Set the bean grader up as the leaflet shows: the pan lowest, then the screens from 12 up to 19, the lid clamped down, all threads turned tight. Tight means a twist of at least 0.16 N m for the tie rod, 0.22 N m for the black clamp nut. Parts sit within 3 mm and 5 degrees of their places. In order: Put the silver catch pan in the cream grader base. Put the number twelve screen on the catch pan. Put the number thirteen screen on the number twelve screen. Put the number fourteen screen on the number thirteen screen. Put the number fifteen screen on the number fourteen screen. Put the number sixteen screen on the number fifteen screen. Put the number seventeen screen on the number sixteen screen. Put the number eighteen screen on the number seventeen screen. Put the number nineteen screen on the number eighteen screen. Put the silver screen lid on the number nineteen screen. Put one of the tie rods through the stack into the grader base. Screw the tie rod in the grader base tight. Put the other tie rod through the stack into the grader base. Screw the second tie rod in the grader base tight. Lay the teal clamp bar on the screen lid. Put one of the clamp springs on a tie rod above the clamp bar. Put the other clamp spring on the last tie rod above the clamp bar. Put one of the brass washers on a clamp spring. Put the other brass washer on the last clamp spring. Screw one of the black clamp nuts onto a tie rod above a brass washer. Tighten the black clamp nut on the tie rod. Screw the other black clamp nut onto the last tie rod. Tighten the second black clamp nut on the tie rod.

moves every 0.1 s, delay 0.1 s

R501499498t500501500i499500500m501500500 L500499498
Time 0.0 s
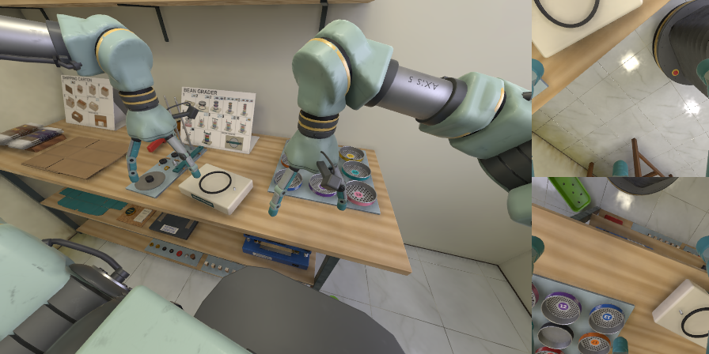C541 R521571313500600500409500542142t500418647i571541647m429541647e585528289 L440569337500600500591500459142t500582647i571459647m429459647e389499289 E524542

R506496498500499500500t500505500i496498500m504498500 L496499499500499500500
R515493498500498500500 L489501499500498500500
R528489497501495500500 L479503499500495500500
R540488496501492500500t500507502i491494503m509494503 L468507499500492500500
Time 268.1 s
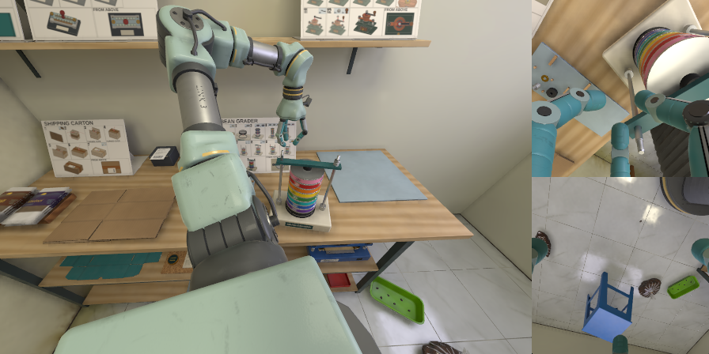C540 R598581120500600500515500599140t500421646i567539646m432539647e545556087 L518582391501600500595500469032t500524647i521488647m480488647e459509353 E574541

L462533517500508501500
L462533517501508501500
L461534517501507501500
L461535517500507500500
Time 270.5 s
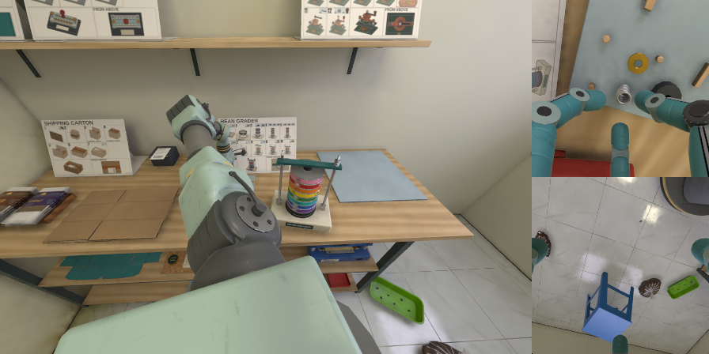C540 R598581120500600500515500599140t500421646i567539646m432539647e545555087 L454645420500600500575500434032t500524647i521488647m480488647e451547362 E574541

hold
hold
L499498499
L499498498
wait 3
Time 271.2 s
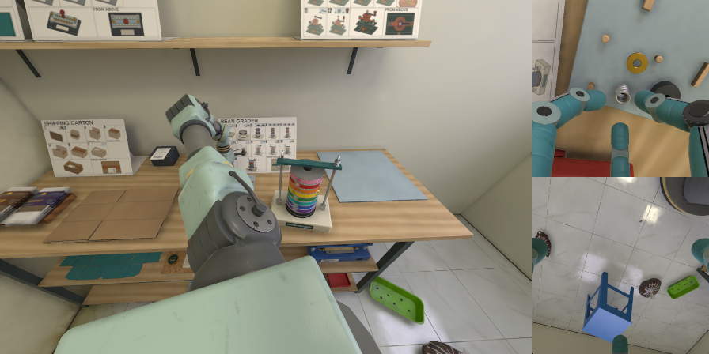C540 R598581120500600500515500599140t500421646i567539646m432539647e545555087 L454645419500600500575500434032t500524647i521488647m480488647e451546362 E574541

L499508498
L499516497
L500520497
L499516498
L499510499
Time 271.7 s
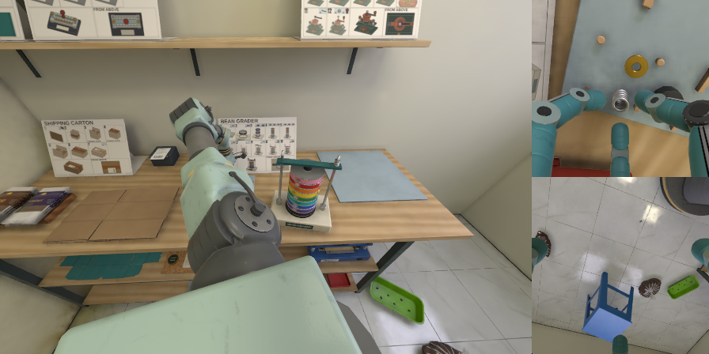C540 R598581120500600500515500599140t500421646i567539646m432539647e545555087 L454651419500600500575500434032t500524647i521488647m480488647e453550363 E574541

hold
hold
hold
Lt500496500i497502500m503502500
Lt500495500i492505500m504503500
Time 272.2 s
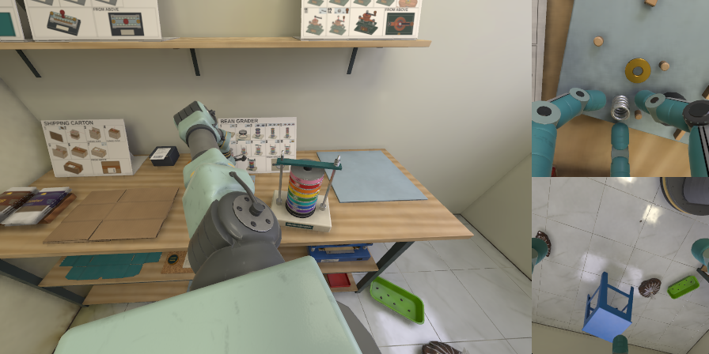C540 R598581120500600500515500599140t500421646i567539646m432539647e545555087 L454653419500600500575500434032t500524647i521488647m480488647e453551363 E574541

Lt500495500i496503500m504503500
Lt500495500i496503500m504503500
Lt500495500i496502500m504502500
Lt500499499i498501499m501501499
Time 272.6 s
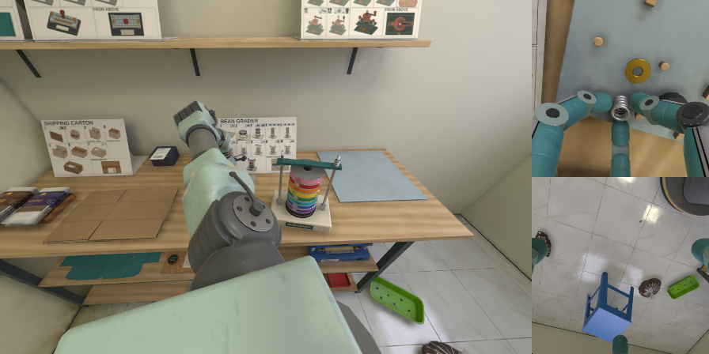C540 R598581120500600500515500599140t500421646i567539646m432539647e545555087 L454653419500600500575500434019t500517647i515492647m484491647e453551363 E574541

Lt500496498i494503497m506503497
Lt500493497i490506495m509505495
L499498499t500491497i489506495m511506495
L499495499i490506495e494499497
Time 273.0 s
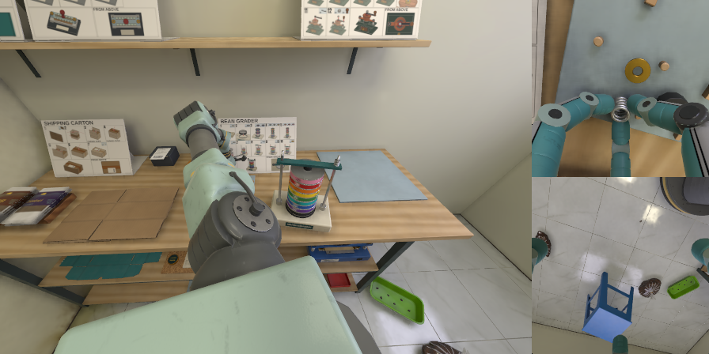C540 R598581120500600500515500599140t500421646i567539646m432539647e545555087 L454653419500600500575500434015t500515646i513493646m486493646e453551363 E574541

L500490499t500494497i492505496m508504497
L500482499t500495498i493505497m506503498
L501476499m506503497
L504472497500501500500i493505496
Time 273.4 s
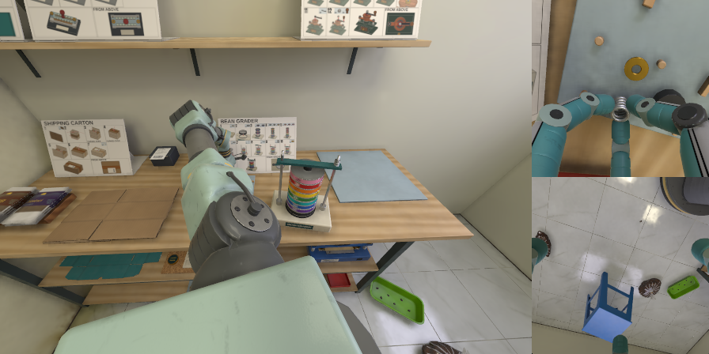C540 R598581120500600500515500599140t500421646i567539646m432539647e545556087 L454649419500600500575500434014t500515646i513493647m487493646e450548362 E574541

L509469494500502500500
L515466492500503500500
L519463491500504500500
L522459489500505500500
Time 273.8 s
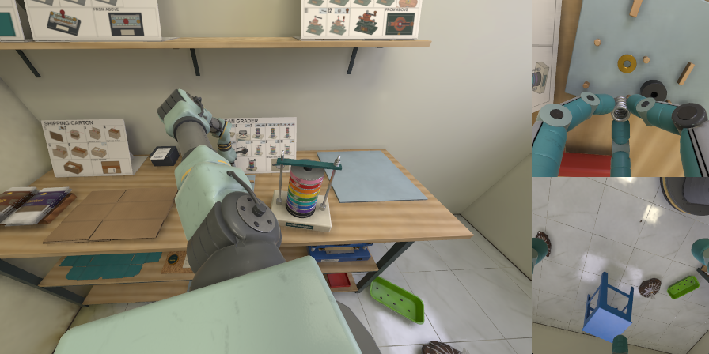C540 R598581120500600500515500599140t500421646i567539646m432539647e545556087 L457639417500600500574500433014t500515646i513493646m487493646e447541359 E574541

L523456488500505500500
L525453487500506500500
L527451487500507500500
L529449486500508499500
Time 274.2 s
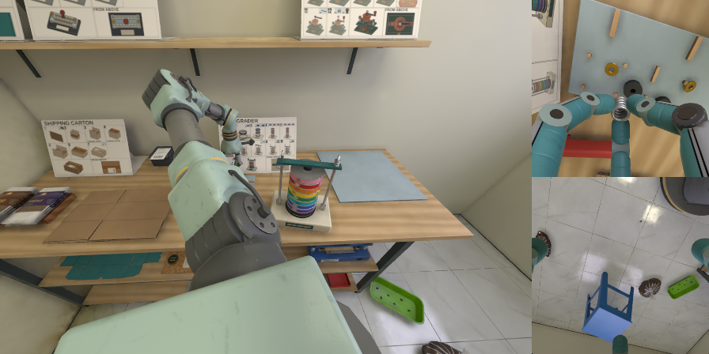C540 R598581120500600500515500599140t500421646i567539646m432539647e545555087 L467622413499600501569501427014t500515646i513493646m487493646e445527355 E574541

L531447485499508499500t500494497i492505496m507504497
L531446485499509499500t500493496i491506495m508504496
L532446485499509500500t500492496i490506495m509505496e505474490
L532445484500509500500i490506494
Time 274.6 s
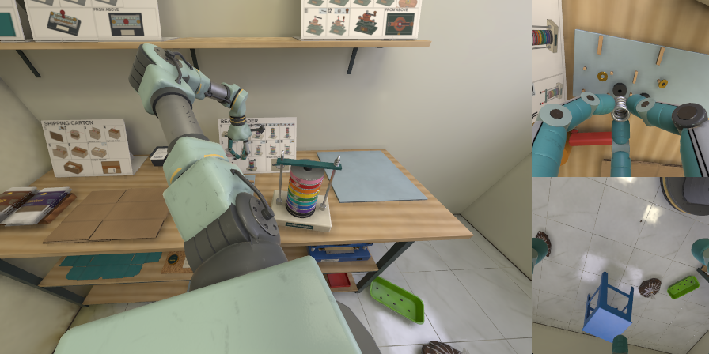C540 R598581120500600500515500599140t500421646i567539646m432539647e545555087 L478603408500600500560500420014t500515646i513493646m487493646e446516351 E574541

L533445484500509500500
L534444483500509500500
L535445481499510499500
L537445478499510499500
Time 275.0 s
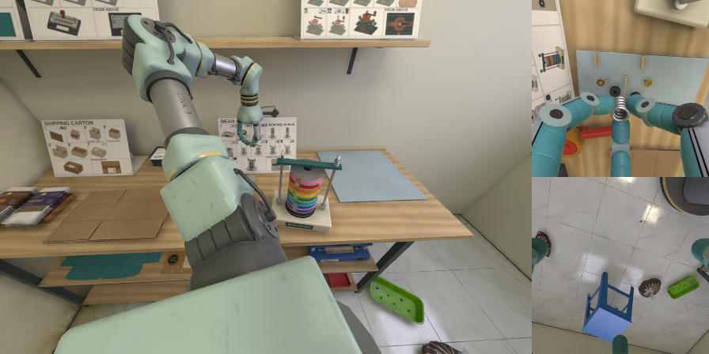C540 R598581120500600500515500599140t500421646i567539646m432539647e545555087 L489586403499600501552501415014t500515646i513493646m487493646e449509348 E574541

L538446474500509499500
L539452466500509500500
L539461458500509500500
L534477454499507500500
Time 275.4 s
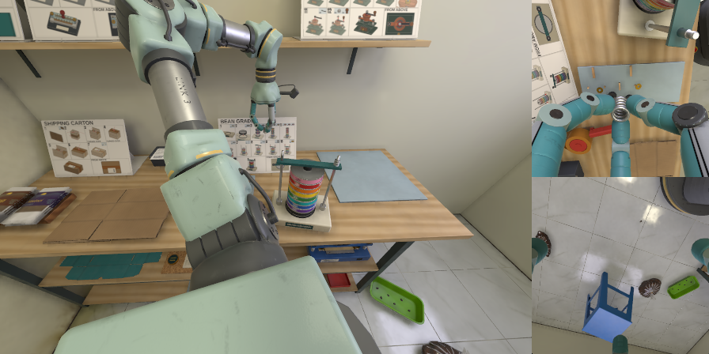C540 R598581120500600500515500599140t500421646i567539646m432539647e545556087 L503567393500600501542501409014t500515646i513493646m487493646e454498343 E574541

L528492456499506499500
L518508465499504499500
L511517477500503499500
L504520489t500495498i494505497m506503497
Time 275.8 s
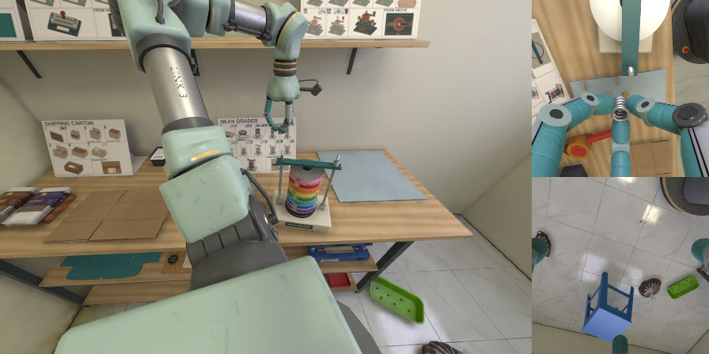C540 R598581120500600500515500599140t500421646i567539646m432539647e545556088 L514562378500600500534501406014t500515646i513493646m487493646e456493340 E574541

L501517496
L499510499
hold
hold
